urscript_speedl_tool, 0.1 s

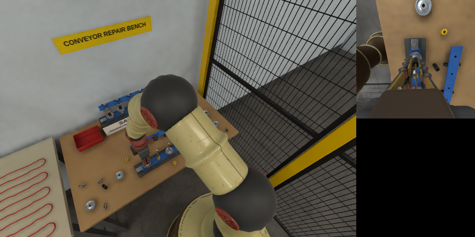R -177 854 379, 0 100 -1, -55 1 84, 15. Base. Camera 937, 0 79 62, 100 0 0

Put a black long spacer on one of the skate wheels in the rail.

speedl(in_tool([-0.001, -0.004, 0.007, 0.00, 0.00, 0.00]), a=5)
rq_move(238)
set_base([0.000, 0.000, 0.00])
